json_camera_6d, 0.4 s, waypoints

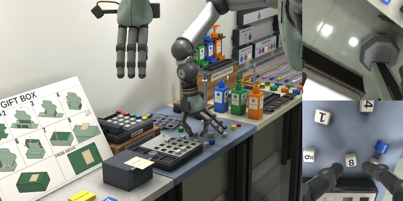R 166 118 1853, 16 95 26, 90 -4 -43, 25, tips 0 -22 145, 23 103 129, 0 20 147, -23 102 129. L -30 -85 1130, 4 95 31, 16 -32 94, 126, tips 0 76 145, 23 -74 147, 0 -74 147, -23 -74 147. Base. Camera 743, -3 -95 -31
{"right": {"position": [0.166, 0.118, 1.853], "rotation": [0.401, -0.300, 0.866, 0.902, -0.036, -0.430], "gripper": 0.025, "thumb": [0.000, -0.022, 0.145], "index": [0.023, 0.103, 0.129], "middle": [0.000, 0.020, 0.147], "ring": [-0.023, 0.102, 0.129]}, "left": {"position": [-0.030, -0.085, 1.130], "rotation": [-0.986, -0.017, 0.165, 0.162, -0.315, 0.935], "gripper": 0.126, "thumb": [0.000, 0.076, 0.145], "index": [0.023, -0.074, 0.147], "middle": [0.000, -0.074, 0.147], "ring": [-0.023, -0.074, 0.147]}, "base": [0.000, 0.000, 0.000]}

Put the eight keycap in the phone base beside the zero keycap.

{"right": {"position": [0.167, 0.135, 1.857], "rotation": [0.393, -0.301, 0.869, 0.905, -0.039, -0.423], "gripper": 0.024, "thumb": [0.000, -0.021, 0.145], "index": [0.023, 0.103, 0.128], "middle": [0.000, 0.019, 0.147], "ring": [-0.023, 0.102, 0.130]}, "left": {"position": [-0.030, -0.086, 1.130], "rotation": [-0.986, -0.018, 0.165, 0.162, -0.314, 0.935], "gripper": 0.126, "thumb": [0.000, 0.076, 0.145], "index": [0.023, -0.074, 0.147], "middle": [0.000, -0.074, 0.147], "ring": [-0.023, -0.074, 0.147]}, "base": [0.000, 0.000, 0.000]}
